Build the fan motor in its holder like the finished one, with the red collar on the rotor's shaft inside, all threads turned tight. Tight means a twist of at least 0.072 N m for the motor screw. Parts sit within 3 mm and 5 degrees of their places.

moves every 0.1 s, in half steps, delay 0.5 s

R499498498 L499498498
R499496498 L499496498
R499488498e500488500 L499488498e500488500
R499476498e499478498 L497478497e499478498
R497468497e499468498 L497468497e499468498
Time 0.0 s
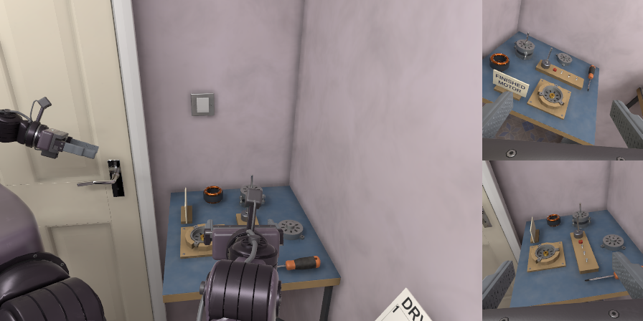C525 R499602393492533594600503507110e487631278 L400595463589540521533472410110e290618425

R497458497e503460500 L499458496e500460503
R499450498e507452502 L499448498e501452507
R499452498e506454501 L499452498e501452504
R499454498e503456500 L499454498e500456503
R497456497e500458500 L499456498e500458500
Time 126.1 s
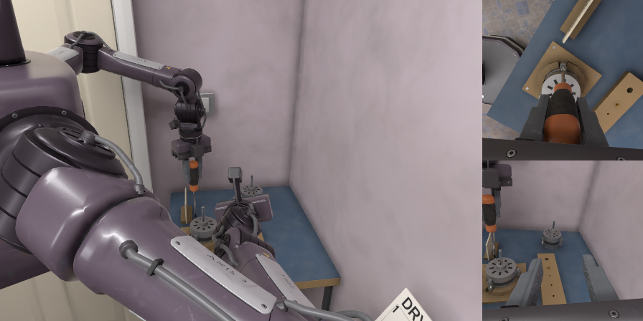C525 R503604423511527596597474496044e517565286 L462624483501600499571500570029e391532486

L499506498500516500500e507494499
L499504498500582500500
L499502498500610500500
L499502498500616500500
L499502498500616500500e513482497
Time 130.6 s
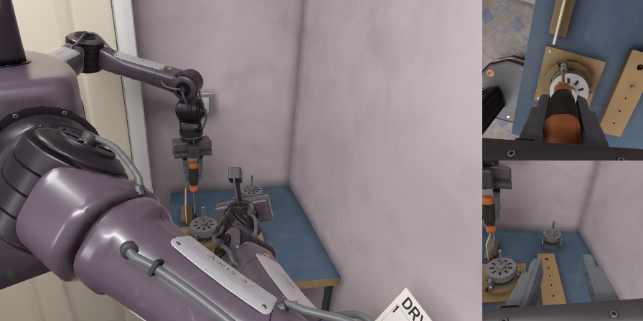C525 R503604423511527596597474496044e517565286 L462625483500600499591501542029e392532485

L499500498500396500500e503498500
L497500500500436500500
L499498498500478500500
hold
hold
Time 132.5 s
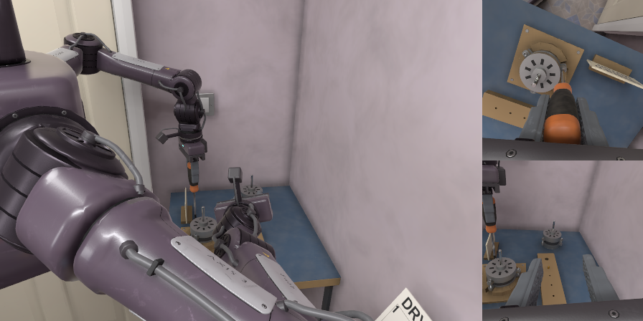C525 R503604423511527596597474496044e517565286 L462625482501600500456501590029e391533486

L499502498502618499500
L499502498500616500500e515484496
L500502497500616500500
L500502497500618500500
L500502497500618500500
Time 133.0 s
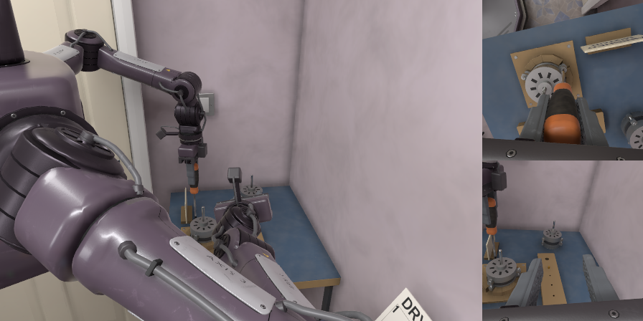C525 R503604423511527596597474496044e517565286 L462626483501600499525501597029e392531485

L497502497499616498500
L497502497499616498500e501506502
L497502497499616498500
L497502497499616498500
L499502496500618500500e506504501
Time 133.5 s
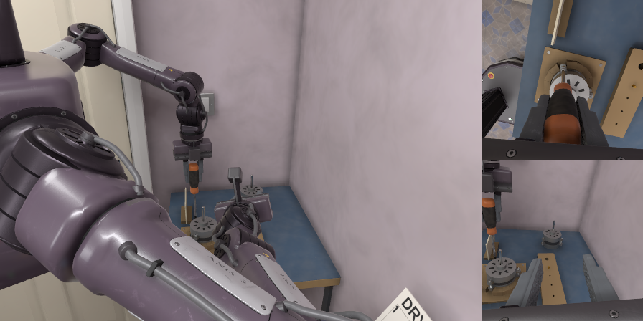C525 R503604423511527596597474496044e517565286 L462626483499600499598501519029e395527484

L499502496500618500500
L497502497500616500500
L497502497499616498500e503506500
L497502497500616500500
L497502497500618500500e501510502
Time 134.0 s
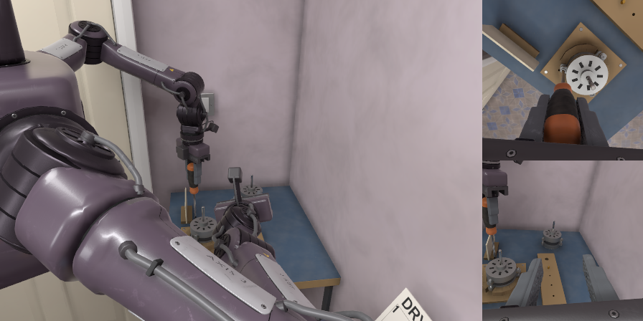C525 R503604423511527596597474496044e517565286 L462626483499600500560501420029e396525484

L497502497500618500500
L499502498500616500500
L499500498500604500500
L499492498500548500500
L499486498499482498500
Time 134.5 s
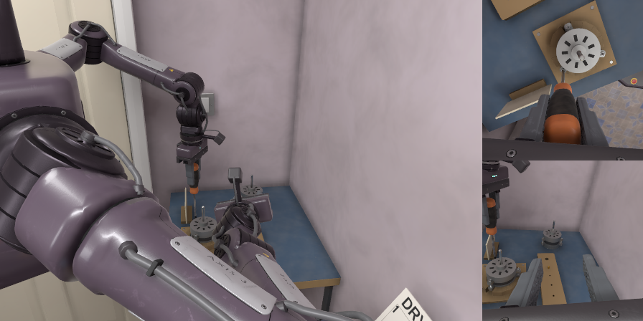C525 R503604423511527596597475496044e517565286 L462627482499600502454501411029e396525484

L499488498499428498500
L496494498500396500500
L496496498500386500500e508510501
L499498498500384500500
L499498498500384500500e508510501
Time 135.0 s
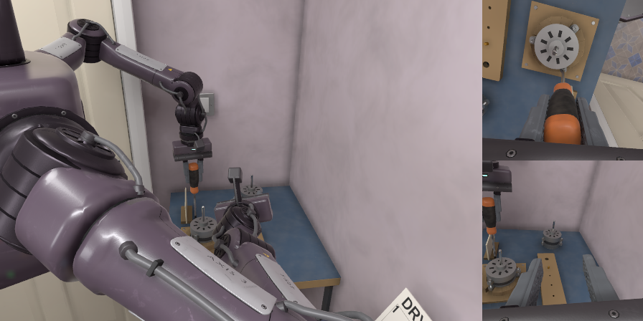C525 R504604423511527596597475496044e517565286 L463626482500600502406501467029e395524484

L499500498500384500500
L499498498500384500500e500510503
L496498498500384500500
L497498500500382500500
L497498500500382500500e497512503
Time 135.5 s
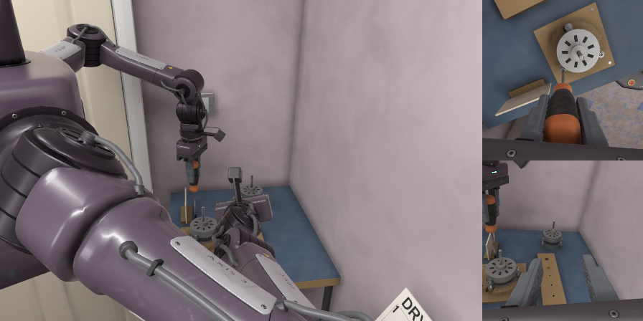C525 R503604423511527596597474496044e517565286 L462625482499600501477501403029e394527484

L499498498502384499500
L497498497500384500500e500498500
L497498497499384498500
L500496497500384500500e498504501
L497498497500382500500
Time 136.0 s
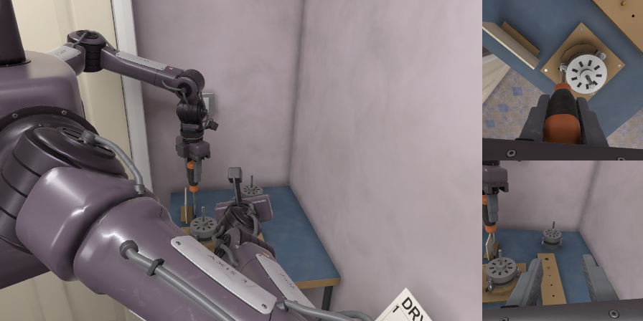C525 R503604423511527596597474496044e517565286 L462625483499600499578500438029e393531485

L499498498500382500500e503500500
L497500497499384498500e504496499
L497498497499384498500
L497498497500384500500e503506500
L499500498500388500500e507496499
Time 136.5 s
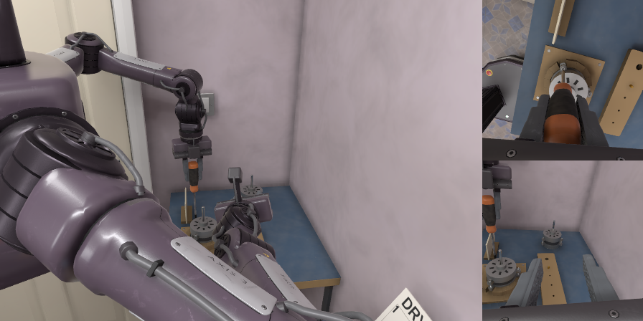C525 R503604423511527596597474496044e517565286 L462625483500600499590500543029e392532485

L499506498500408500500
L500508497499444498500
L497508497500516500500e507496499
L499504498500582500500e512488498
L499502498500610500500
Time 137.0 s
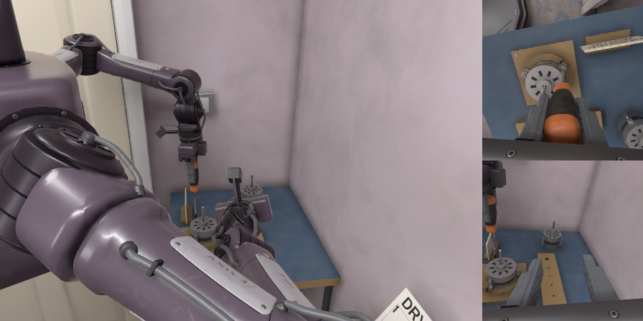C525 R503604423511527596597475496044e517565286 L462625482502600500501500600029e390533486

L499502498500616500500
L499502498500616500500
L499502498500616500500
L499502498500616500500
L499502498502616499500e512480496
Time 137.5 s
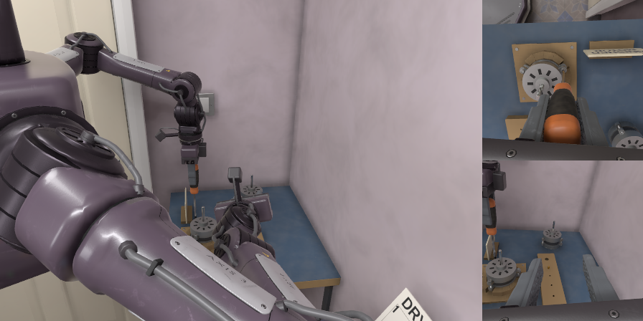C525 R503604423511527596597474496044e517565286 L462627483501600499508501600029e391532485

L499502498500616497500
L500502497500616500500
L500502497500616500500
L500502497500616500500e507498499
L497502497499614498500
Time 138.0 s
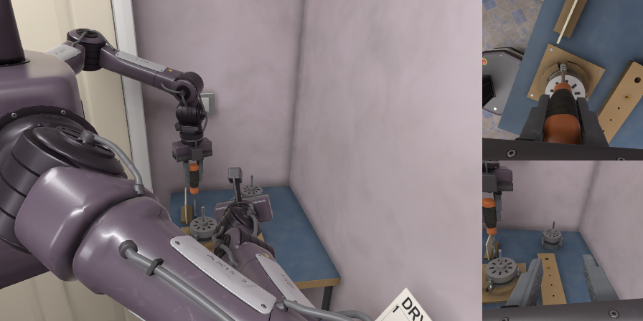C525 R503604423511527596597475496044e517565286 L462627483500600499593501537029e393530485

L497502497499614498500e503504500
L497502497499616498500
L497502497499616498500
L499502496500616500500e506506501
L499502496500616500500
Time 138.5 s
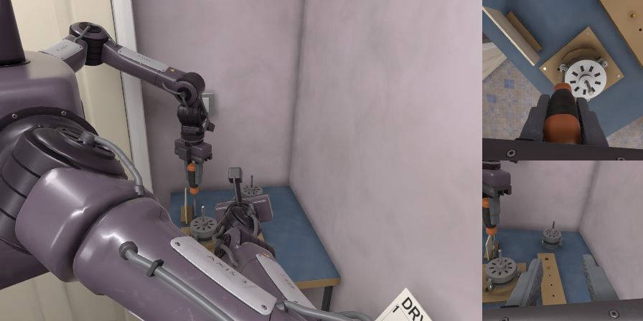C525 R504604423511527596597474496044e517565286 L462627483498600500575501433029e396526484

L497502497500616500500e497508503
L497502497500616500500
L497502497499616498500
L497502497499608498500
L499502498500568500500
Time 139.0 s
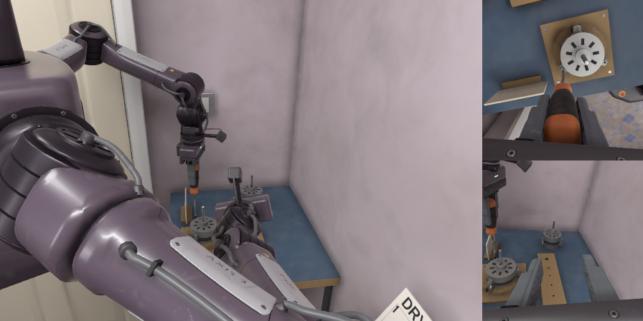C525 R503604423511527596597474496044e517565286 L462627482499600502474501403029e396526484

hold
hold
hold
L497492497499480498500
L497486497499456498500
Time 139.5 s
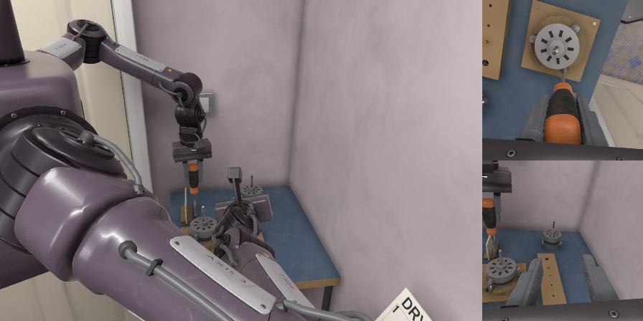C525 R503604423511527596597474496044e517565286 L462627482500600502404501473029e395525484

L499488498500424500500
L499494498500398500500e504508502
L497498497500386500500
L499498498500384500500
L497498500500384500500
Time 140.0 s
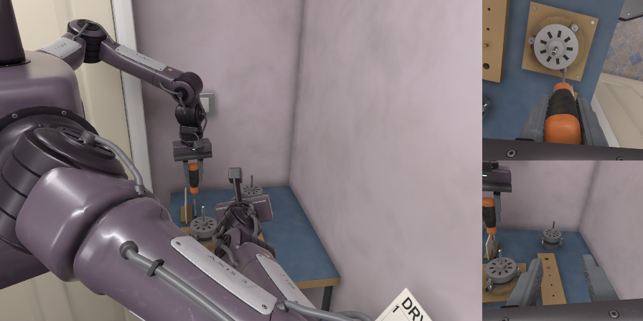C525 R504604423511527596597475496044e517565286 L462626482500600501406501467029e395524484

L497498500500382500500
L499498498500382500500e504512502
L499498498500384500500
L499498498500384500500
L497498497500384500500e503504500
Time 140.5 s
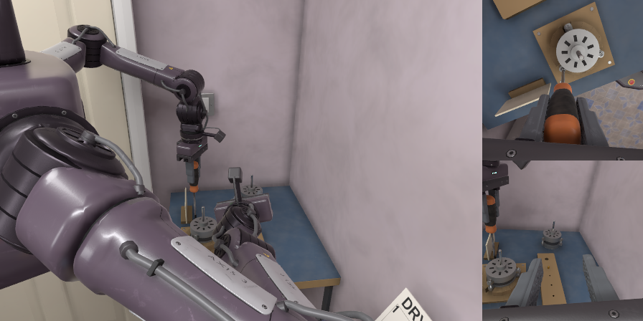C525 R503604423511527596597475496044e517565286 L462625482499600501477500403029e394528485

L496498498500384500500e502492499
L497498500500382500500
L499498498500382500500
L497498497500384500500e500498500
L497498497500384500500
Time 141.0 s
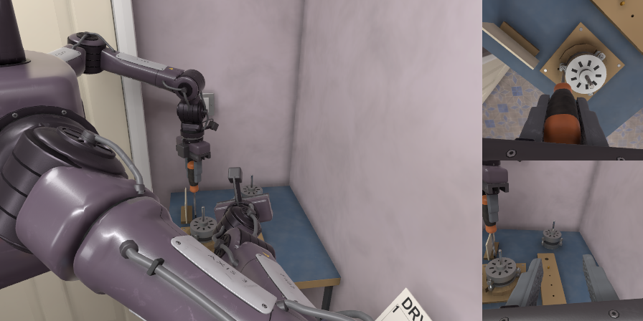C525 R503604423511527596597475496044e517565286 L462625483499600499578500437029e393532485

L499496498500384500500e498504501
L497498497500382500500
L499498496500382500500e504494499
L497500497500384500500
L499500498499388498500e503506500
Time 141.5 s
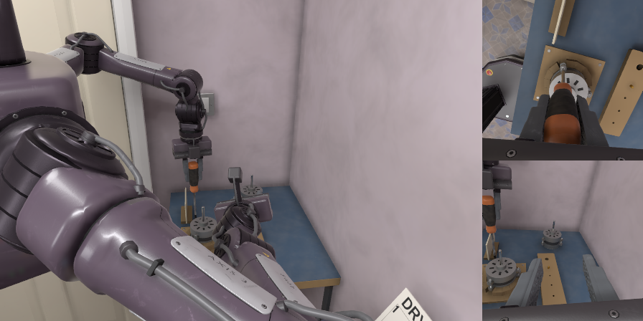C525 R503604423511527596597474496044e517565286 L462625483500600498590500543029e392532485

L497506497499408498500
L499508498500444500500
L499508498500516500500
L499504498500582500500
L499502498500610500500e509484498
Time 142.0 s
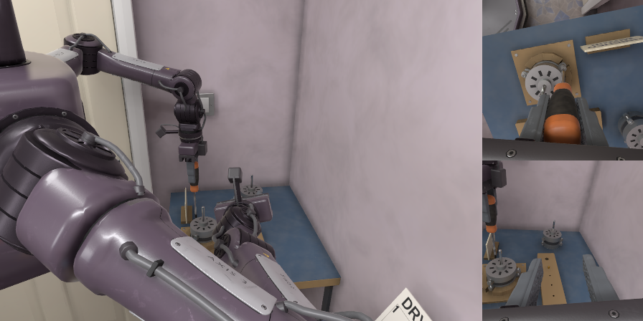C525 R503604423511527596597475496044e517565286 L462625482502600500501500600029e391533486

L499502498502616499500
L500502497502616499500
L500502497500616500500e512486498
L499502498500616500500
L499502498500616500500
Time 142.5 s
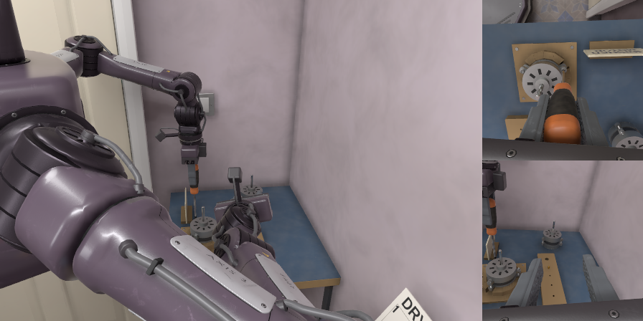C525 R503604423511527596597474496044e517565286 L462627483501600499508501600029e391534486

L499502498500616500500
L499502498500616500500
L497502497499616498500
L499502496499616498500e512484496
L499502496500616500500e510490497
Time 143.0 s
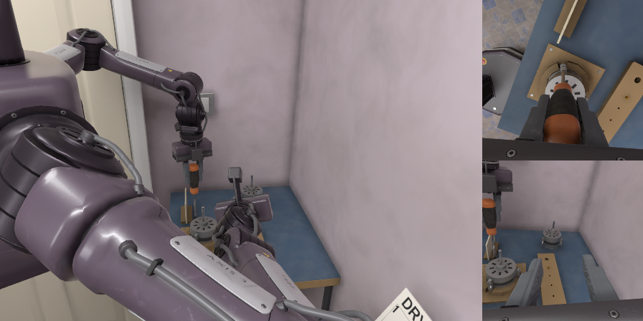C525 R503604423511527596597474496044e517565286 L462627483500600499593501537029e393530485

L499502496500616500500
L497502497500616500500e503502500
L499502498499616498500
L499502498499616498500
L499502496500614500500e503500500
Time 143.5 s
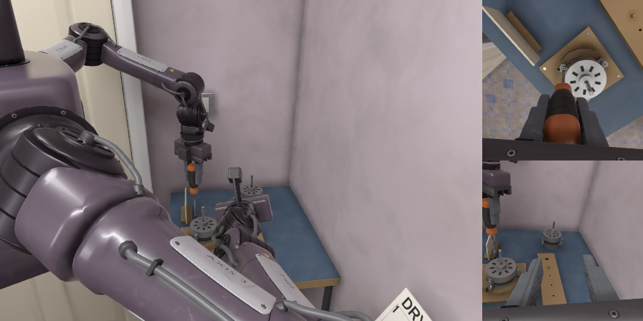C525 R503604423511527596597474496044e517565286 L462627483498600500575501433029e396526484

L499502496500616500500e498516504
L497502497500616500500
L497502497499616498500
L497500497499604498500
L499492498500546500500
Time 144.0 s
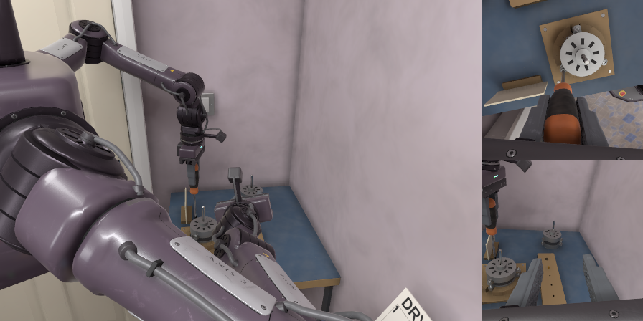C525 R503604423511527596597474496044e517565286 L462627483499600501473501404029e396525484

L499486498500482500500
L499486498499434498500
L497494497499408498500
L496498498500398500500
L499498498500398500500e508508501
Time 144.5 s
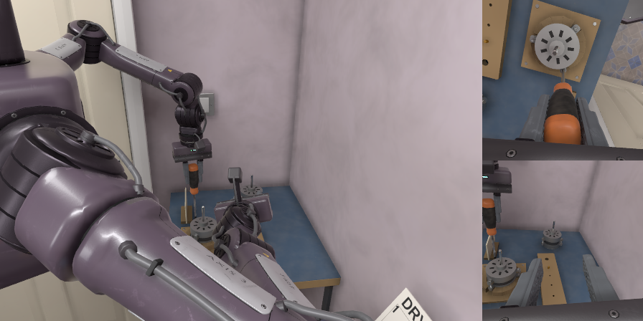C525 R503604423511527596597474496044e517565286 L462627482500600502405501470029e395525484

L499498498500398500500
L500498500500396500500e510504500
L499498498500396500500
L499498498500396500500
L496498498500396500500
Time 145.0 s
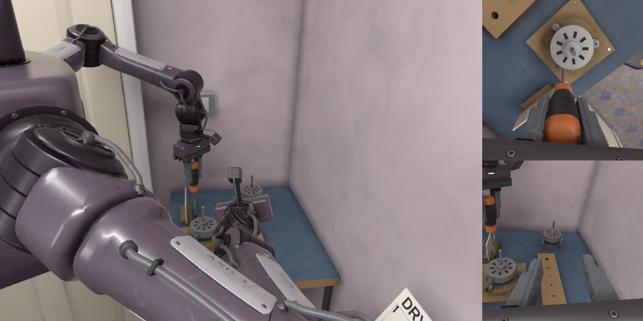C525 R503604423511527596597474496044e517565286 L462625482499600501449501414029e394527485

L496498498500396500500e501510502
L497498500500396500500
L499498498500396500500
L499498498500398500500e498506501
L499498498500398500500
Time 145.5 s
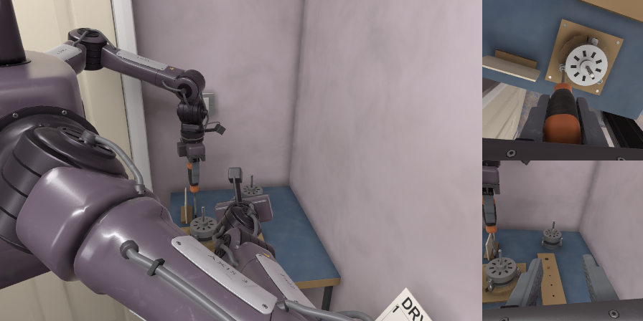C525 R503604423511527596597475496044e517565286 L463625483498600500545501411029e394530485

L497500497500396500500e500496500
L497502497500402500500e500492500
L497498497500440500500
hold
L499498498
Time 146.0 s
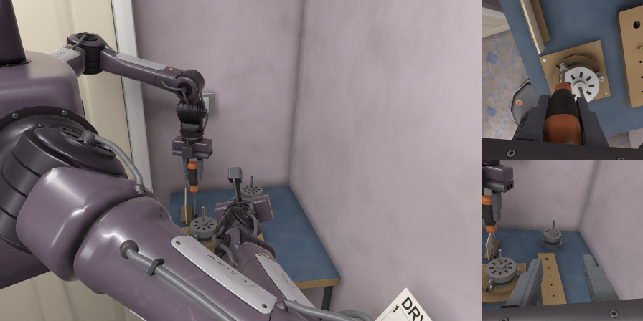C525 R503604423511527596597475496044e517565286 L462625483499600498599501489029e393533485

hold
L499500498502500499500
L499504498
L499508498500508500500
L500508497500546500500
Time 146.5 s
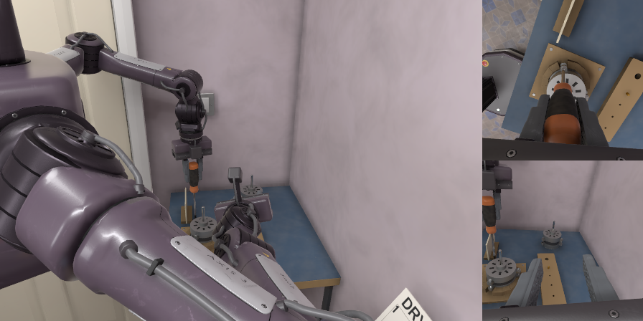C525 R503604423511527596597474496044e517565286 L462625483500600498590501544029e392532485

L500506497500588500500e512488498
L500504497499606498500
L500504497499604498500
L500504497499580498500e510488497
L499504496499552498500
L499504496500540497500
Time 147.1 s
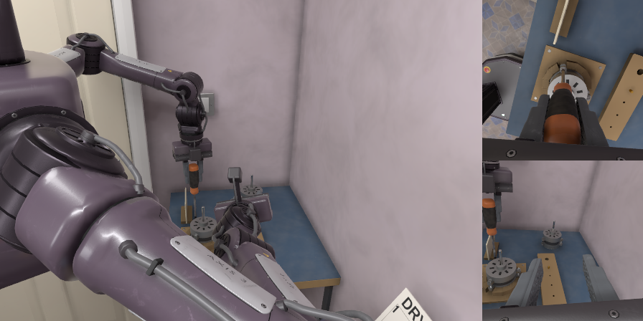C525 R503604423511527596597474496044e517565286 L462627483500600499595501530029e393533485

L499504496500538497500
L499504498499536498500
L499504498499542498500
L499504496499568498500
L499504496499596498500
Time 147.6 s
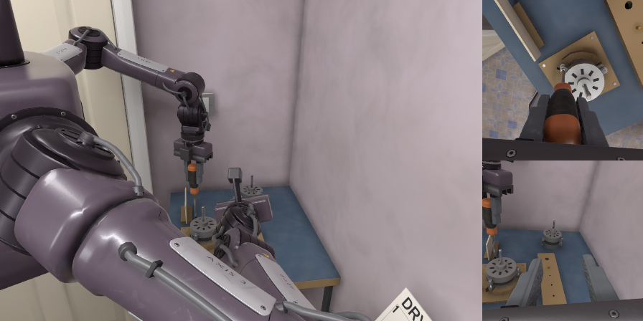C525 R503604423511527596597474496044e517565286 L462627483498600499588501452029e395529485

L499504496499608498500
L499504496499610498500
L499504496499610498500e503502500
L497504497499610498500e497508503
L497504497499610498500
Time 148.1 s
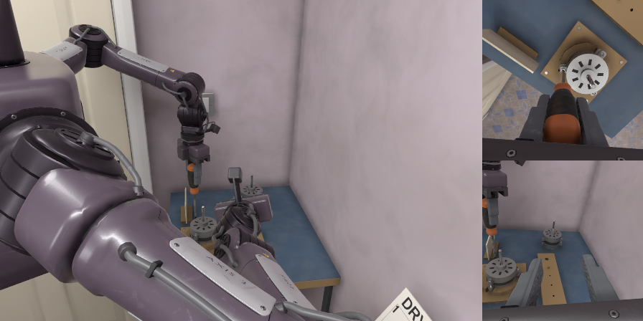C525 R503604423511527596597474496044e517565286 L462627483498600500558501418029e396527484

L497504497500610500500e497508503
L497504497500612500500
L497504497500604500500
L497504497500564500500
L499504498499524498500
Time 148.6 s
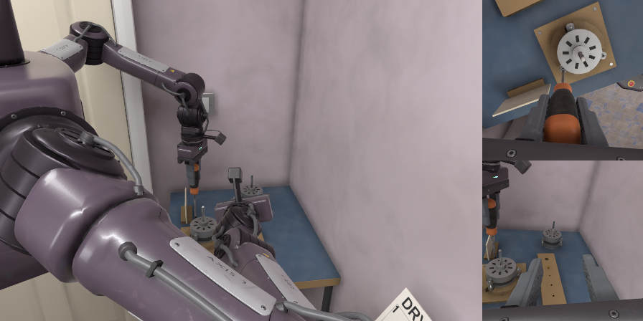C525 R503604423511527596597474496044e517565286 L462627483499600501459501409029e396526484

hold
hold
hold
L497500497500492500500
L499498498500480500500
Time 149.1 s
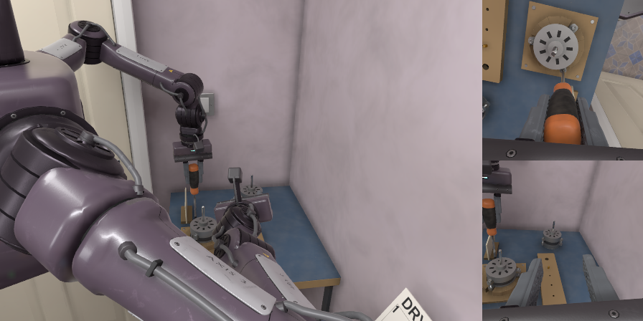C525 R503604423511527596597474496044e517565286 L462627482500600502403500475029e396525484

L499492498499468498500
L499486498499454498500
L497488497502432499500
L497494497500412500500
L499498498500402500500
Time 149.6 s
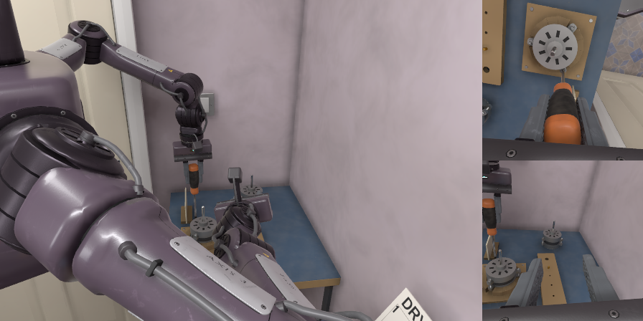C525 R503604423511527596597475496044e517565286 L462627482500600502403500475029e396525484

L499498498500400500500e504510502
L499498498500402500500
L499498498500400500500
L497500500500400500500
L497500500500408500500e501510502
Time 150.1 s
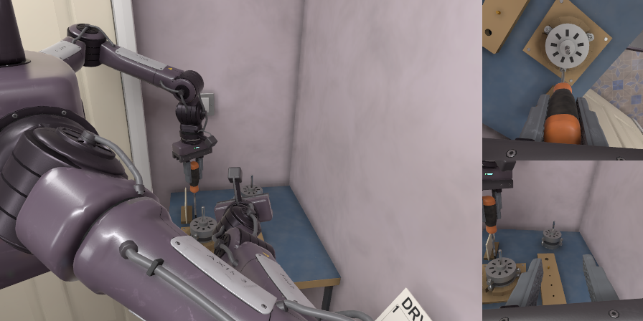C525 R503604423511527596597474496044e517565286 L462625482499600501431501428029e394527485

L499500498502444499500
L499498498502480499500
L497498497
hold
hold
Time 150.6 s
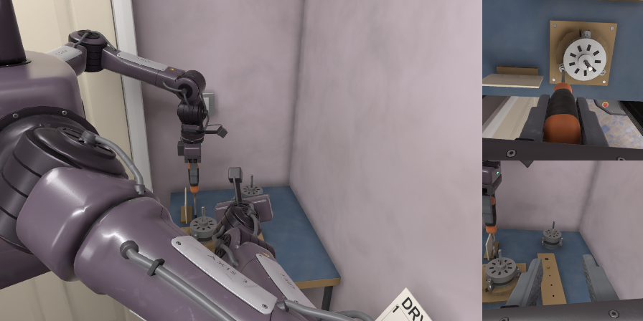C525 R504604423511527596597475496044e517565286 L463625483498600500520500402029e394531485

L497504497
L497510497498510501500
L499508496498550501500
L499506496500594500500
L497504497500614500500e510484497
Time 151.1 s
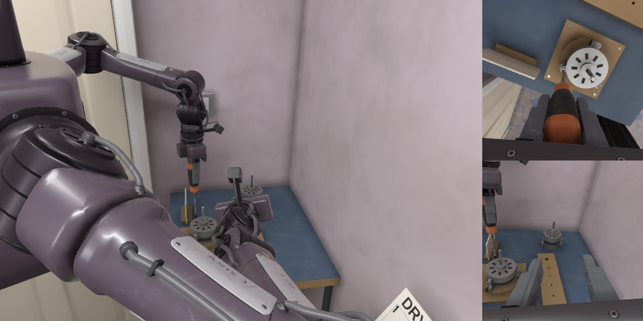C525 R503604423511527596597474496044e517565286 L462626483499600500544501410029e394532485

L497504497498618501500
L497504497498620501500
L497504497500620500500
L497504497500622500500e505482496
L497504497500614500500
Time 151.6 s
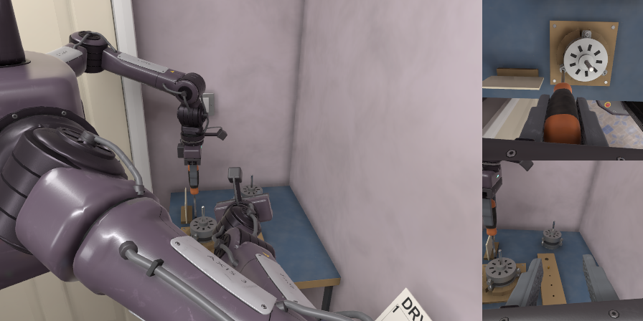C525 R503604423511527596597474496044e517565286 L462627483498600501498501400029e395532485

L497504497500572500500
L497504497500530500500
hold
hold
hold
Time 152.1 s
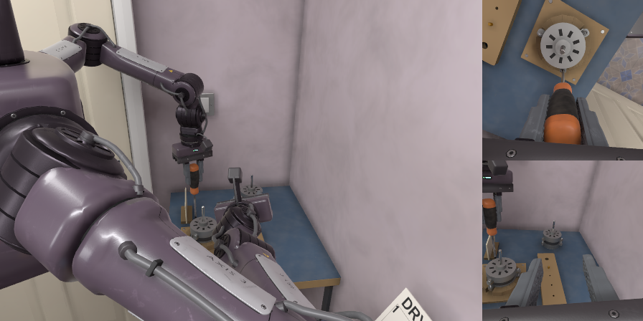C525 R503604423511527596597474496044e517565286 L462627482500600502410501457029e395527484

L499502498499488498500
L499498498499474498500
L499492498499476498500
L499482498499478498500
L499474498499446498500
L497474497500408500500e504498499
